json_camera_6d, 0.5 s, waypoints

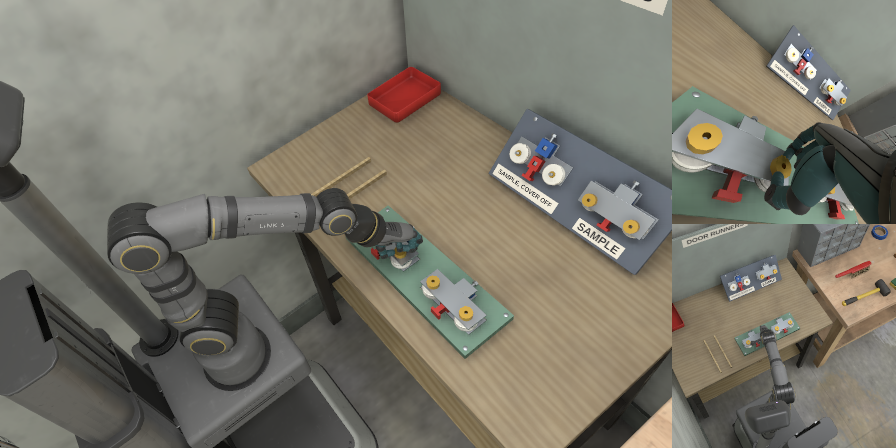R 128 59 1028, 16 62 77, 97 -25 -1, 10, tips 14 23 91, 14 55 91, 6 37 54. Base. Camera 891, -17 -61 -77
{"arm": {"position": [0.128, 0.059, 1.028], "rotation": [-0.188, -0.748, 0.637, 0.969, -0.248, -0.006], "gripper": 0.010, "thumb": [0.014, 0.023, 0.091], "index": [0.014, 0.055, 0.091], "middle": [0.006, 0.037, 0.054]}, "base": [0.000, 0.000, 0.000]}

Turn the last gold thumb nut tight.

{"arm": {"position": [0.129, 0.061, 1.031], "rotation": [0.780, -0.564, 0.272, 0.602, 0.558, -0.571], "gripper": 0.000, "thumb": [0.016, 0.038, 0.084], "index": [0.017, 0.040, 0.084], "middle": [0.006, 0.038, 0.053]}, "base": [0.000, 0.000, 0.000]}
